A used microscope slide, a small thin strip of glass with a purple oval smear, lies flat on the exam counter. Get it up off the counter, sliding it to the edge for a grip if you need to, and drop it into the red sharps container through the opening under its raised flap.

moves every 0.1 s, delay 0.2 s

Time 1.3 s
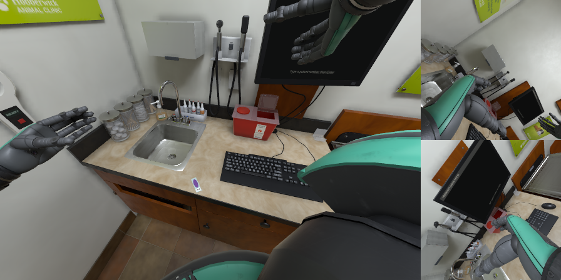C543 R537503342445534576582540541096t515488623i521606624m504606625r487607622l472604602e614512269 L422544313594485532532502405096t515512623i521394624m504394625r487393622l472396602e415597208

hold
Rm500498500
Ri498500500m500481499r500489501l500498501
Ri496500500m500456485r500458494l502476507
Ri495500500m502445462r502437467l506446496
Rm502460457r503450448l507440468
Ri498500500m502483470l505463455
Rr501497480l501490465
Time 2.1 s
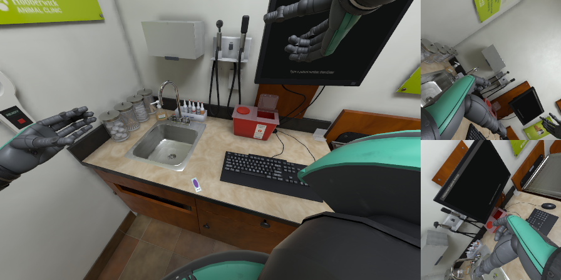C543 R537503342445534576582540541073t515488623i516604624m505547590r489542590l477549597e614512269 L422544313594485532532502405096t515512623i521394624m504394625r487393622l472396602e415597208

Rm500499494l500500486
Ri500499500m500500495r500501495l500501494
R498501500500499499500t500506501i500494501
R496503500499496498500t500511501i500489501
R491507499497492496500t500512501i500486498
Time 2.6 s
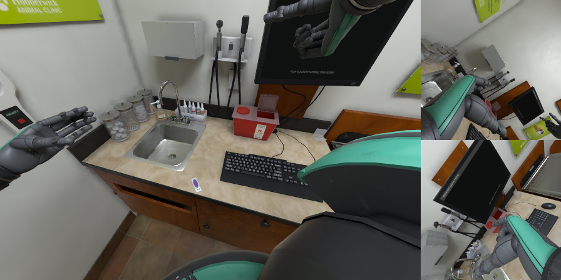C543 R537503342445535576582540541069t515489623i515603624m506543575r490540567l478539560e614512269 L422544313594485532532502405096t515512623i521394624m504394625r487393622l472396602e415597208

R487511499495489493500t500511499i500486492
R482517499494484490500t500511493i500486484
R477522500492480487500t500513485i500489486
R475527500491477485500t500510484i500497492
R474529500491475485500t500506490i500497497
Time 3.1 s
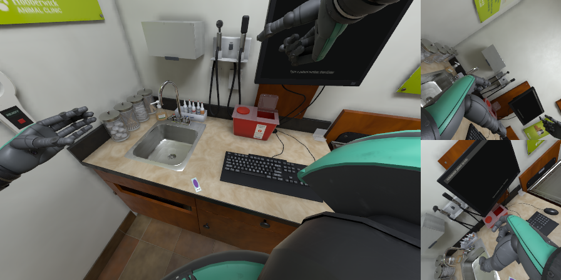C543 R530511341436549559576533556035t516510617i516578610m506543574r490540566l479539560e613514273 L422544313594485532532502405096t515512623i521394624m504394625r487393622l472396602e415597208

R475531500492474485500t500504495i500498499
R476532499493473486500t500502499i500501500
R477534499494473487500t501505499i501495499m500500499r500500499l500500499
R477534500495472488500t500501500i500499500m500501500r499500500l501500500
R478535500496472488500t501504499i501495499m500500499r500500499l500500499
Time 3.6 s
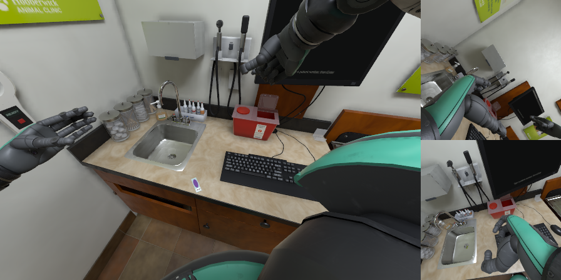C543 R517527340434572521553525581026t516518607i516576608m506543574r490540566l478539559e611517282 L422544313594485532532502405096t515512623i521394624m504394625r487393622l472396602e415597208

R479535500496471489500t500499500i500501500m500500501r500500501l500500501
R479536500497471490500
R479536500498471491500
R480537500499470492500
R481537500500470492500r500500499
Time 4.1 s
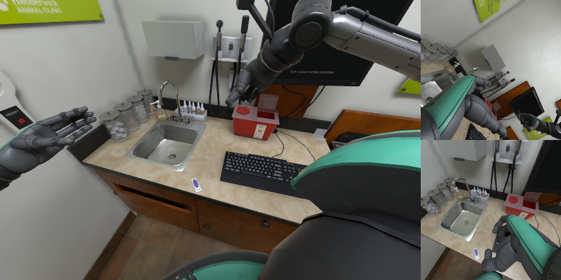C543 R507546338447584486512524596025t516519607i517574607m506543574r490540567l478539560e607525293 L422544313594485532532502405096t515512623i521394624m504394625r487393622l472396602e415597208

R481537499501470493500
R481538498502470495500
R482538499502469496500
R483538499502469496500
R483538499503469497500
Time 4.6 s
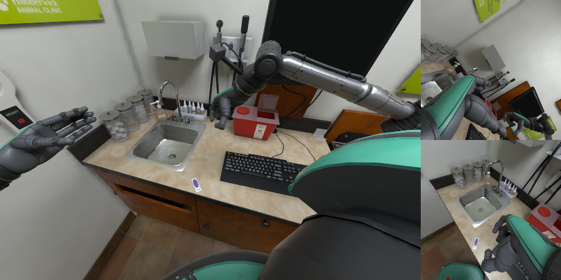C543 R498566337470589465465524590025t516519607i517575607m506544575r490540566l478539560e600538303 L422544313594485532532502405096t515512623i521394624m504394625r487393622l472396602e415597208

R484539498504470498500
R485539498505470499500
R485539497505469500500
R486540497505469501500
R487540497506469503500
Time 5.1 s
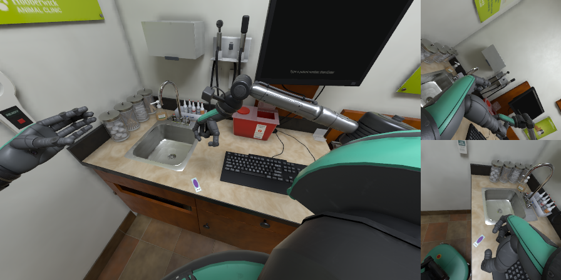C543 R492586337495592461424522562025t516519607i517575607m506544575r490540566l478539560e590552309 L422544313594485532532502405096t515512623i521394624m504394625r487393622l472396602e415597208

R488540498506470504500
R489540497506470504500
R489540497507470504500
R490540498508470505500
R492541498508471506500
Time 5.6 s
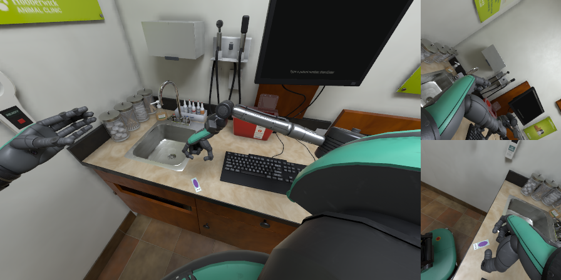C543 R486606336508595471402513516025t516519607i517575607m506544575r490540566l478539560e581563311 L422544313594485532532502405096t515512623i521394624m504394625r487393622l472396602e415597208

R493542497507471507500
R493545497507473507500
R494547498506476507500
R496546499505481505500e484514497
R497540499504486504500e486511498
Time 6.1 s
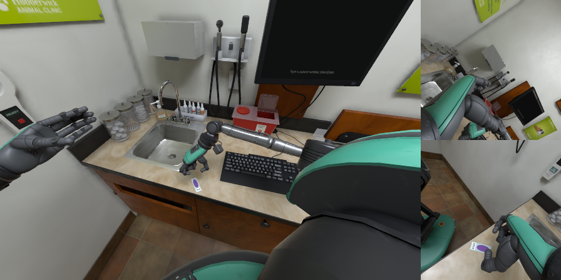C543 R482629335508599486404504471025t516519607i517575607m506544575r490540566l478539560e572572310 L422544313594485532532502405096t515512623i521394624m504394625r487393622l472396602e415597208

R497531500503492503500
R498522500
R500512500501499500500
R500505499
hold
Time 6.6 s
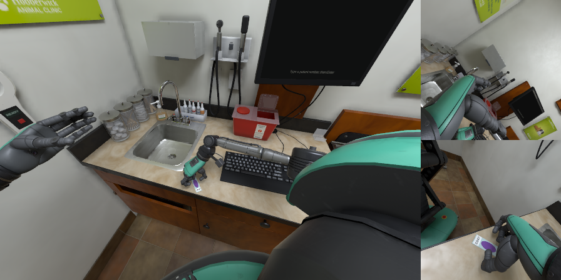C543 R481644335506599491409502458025t516519607i517575607m506544575r490540566l478539560e567577309 L422544313594485532532502405096t515512623i521394624m504394625r487393622l472396602e415597208

hold
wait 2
R502501500
R503503500
R503505499
R503505499
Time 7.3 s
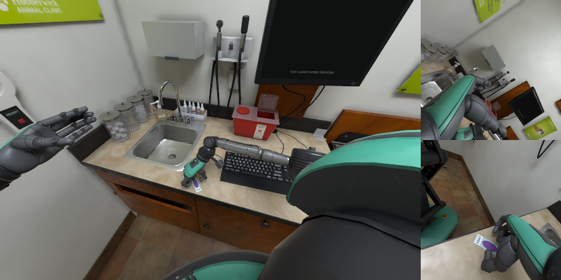C543 R482644335506599491409502458025t516519607i517575607m506544575r490540566l478539560e567577309 L422544313594485532532502405096t515512623i521394624m504394625r487393622l472396602e415597208

R503505499500500501500
R503505499
R502505499
R500505500
R499505500
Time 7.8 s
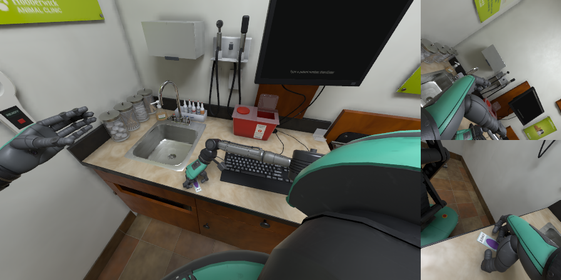C543 R483647335505599492409501458025t516519607i517575607m506544575r490540566l478539560e568578308 L422544313594485532532502405096t515512623i521394624m504394625r487393622l472396602e415597208

R500505500
R500504500
R500504500
R500504500
R500500500
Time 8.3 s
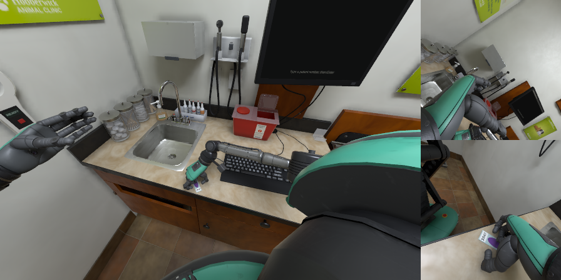C543 R483649335505599491409501458025t516519606i517575607m506544575r490540566l478539560e567578308 L422544313594485532532502405096t515512623i521394624m504394625r487393622l472396602e415597208

hold
hold
hold
hold
hold
Rt500501500i500499501
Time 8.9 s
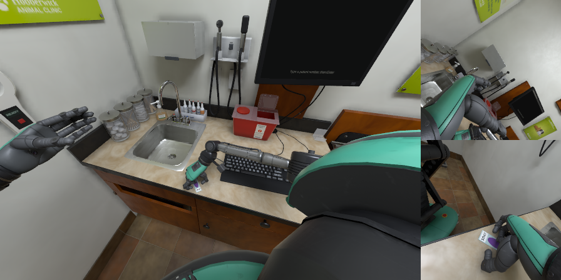C543 R483649335505599492409501458025t516519606i517575607m506544575r490540566l478539560e567578307 L422544313594485532532502405096t515512623i521394624m504394625r487393622l472396602e415597208

Rt500505500i500496501
R501501500i500495500
R501502500i500495500
Ri501495500
Ri501495500
R500502499t501503500i501495500
Rt501504500i500496500
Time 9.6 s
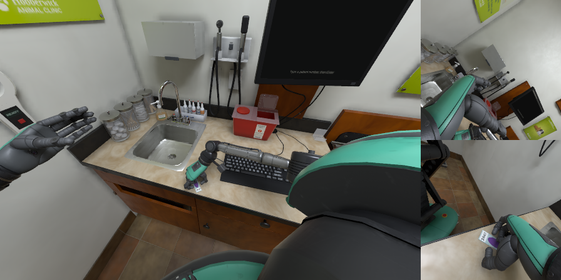C543 R483649335505599492409501458017t516523606i517568607m506543575r490540566l478539560e567579308 L422544313594485532532502405096t515512623i521394624m504394625r487393622l472396602e415597208

R500502499t501504500i500496500
Rt501504501i500496501
R500503500t500501500i500500501
Ri500498499m500500499l501500499
R501503500t500503498i500497498m500500497r500500497l501500497
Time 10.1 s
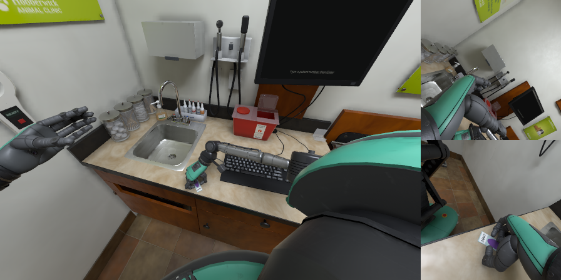C543 R483649335505600492409501458012t517526607i518563608m506543574r490540566l478539560e566579308 L422544313594485532532502405096t515512623i521394624m504394625r487393622l472396602e415597208

Rt500503499
Rt500504499i501496499m500500497r500500497l501500497
R500502499t500503499m500500497r500500497l500500497
hold
Rm500500497r500500497l500500498
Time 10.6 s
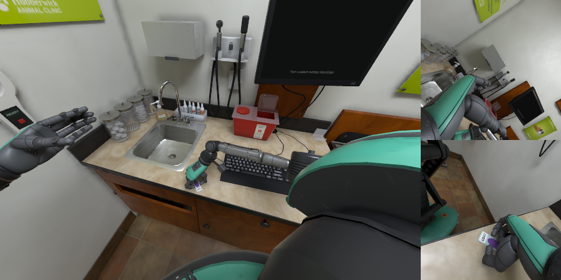C543 R483649335505600492409501458011t518528606i518564607m506544571r490540562l479539557e567579308 L422544313594485532532502405096t515512623i521394624m504394625r487393622l472396602e415597208

R500500500
R500500499m500500497r500501498l500501498
R500497499
R501490500500501500500
R503480503500502500500i500495498m500501498r500501499l500501499
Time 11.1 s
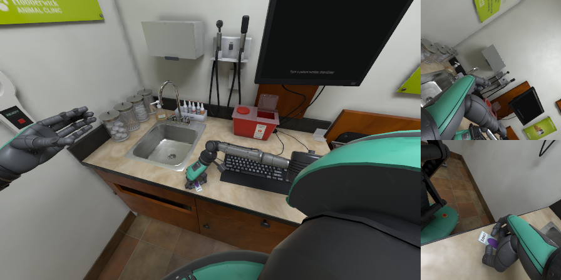C543 R483649335505599491409501458011t518528607i518564608m506544566r490540559l479540553e567578308 L422544313594485532532502405096t515512623i521394624m504394625r487393622l472396602e415597208

R507469506501504500500
R511462509501508501500
R516458513502513502500i501495498r499501499
R520458517503517503500
R523460520504521503500
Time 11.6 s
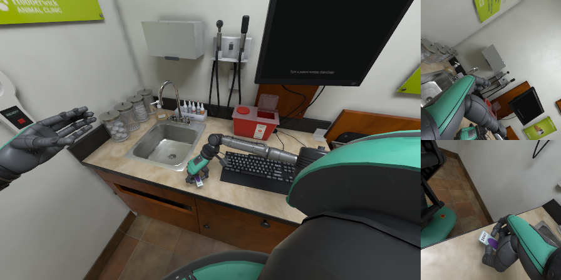C543 R486636337504600492406501465012t518528607i517564608m506545564r490541558l478541552e576572308 L422544313594485532532502405096t515512623i521394624m504394625r487393622l472396602e415597208

R526465522504523503500
R528469524505525503500
R529473526505525504500
R531476527505525504500
R532479528505525504500
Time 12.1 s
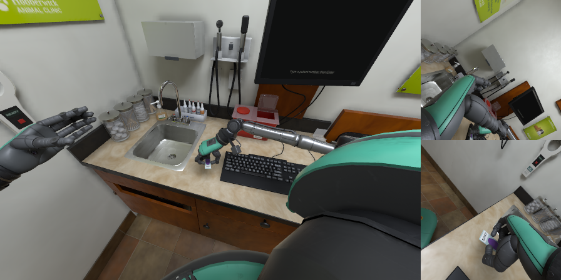C543 R498618349497600501400497503012t518528607i518564608m506545564r490542557l478541552e594558303 L422544313594485532532502405096t515512623i521394624m504394625r487393622l472396602e415597208

R533481529505526503500
R533483529505526503500
R533484530505526504500
R534486530505525504500
R534487530505525503500
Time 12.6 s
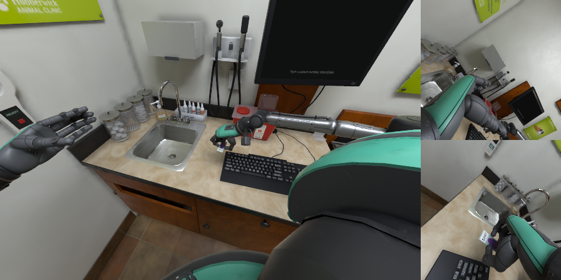C543 R514607363493599512411488544012t518528607i518564608m506545564r490542557l478541552e604538298 L422544313594485532532502405096t515512623i521394624m504394625r487393622l472396602e415597208

R534488531505526503500
R534490531505526504500
R535491532506526504500
R535493532506526503500
R535493533506526503500
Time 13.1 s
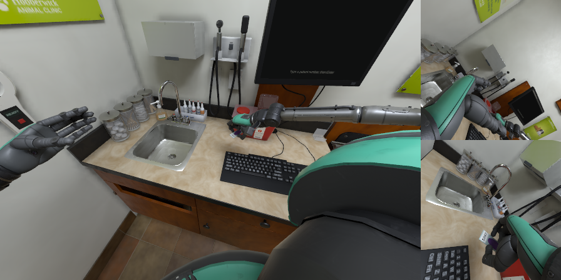C543 R531601379494597523439478576012t518528607i518564608m506545564r490542557l478541552e606527295 L422544313594485532532502405096t515512623i521394624m504394625r487393622l472396602e415597208

R534494532505526504500
R534496532505526504500
R534498532505526503500t498502499
R535499533506526503500
R536500535506526503500
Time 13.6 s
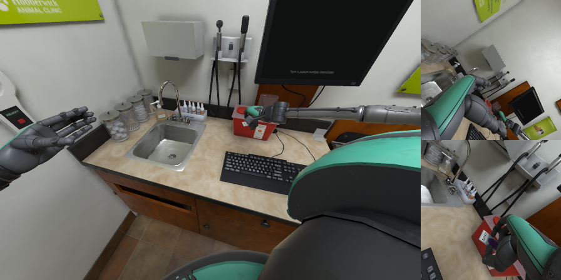C543 R549598395500594533478467592012t518528607i518564608m506545564r490542557l478541552e606531296 L422544313594485532532502405096t515512623i521394624m504394625r487393622l472396602e415597208

R538502536505524503500
R539505538504521503500
R538505538504517502500
R534507533503512501500e485522512
R528505527502508500500
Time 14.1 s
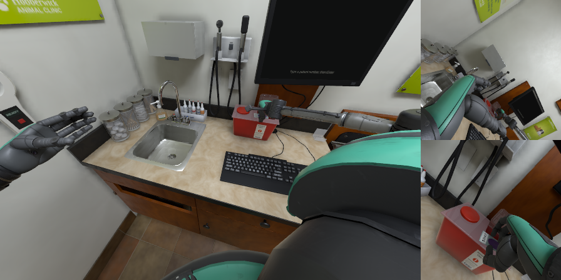C543 R568599413510592539517460590012t516528607i518564608m506545564r490542557l478541552e600545301 L422544313594485532532502405096t515512623i521394624m504394625r487393622l472396602e415597208

R520504519
R511503511
R505501504
hold
hold
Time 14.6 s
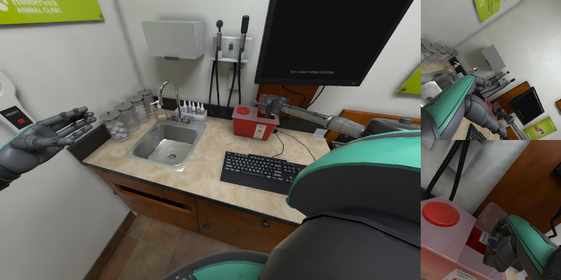C543 R580601423513591540526458587012t516528607i518564608m506545564r490542557l478541552e596550304 L422544313594485532532502405096t515512623i521394624m504394625r487393622l472396602e415597208

hold
R499501502
R498502504
R497503506501499501500
R496504507t501502498
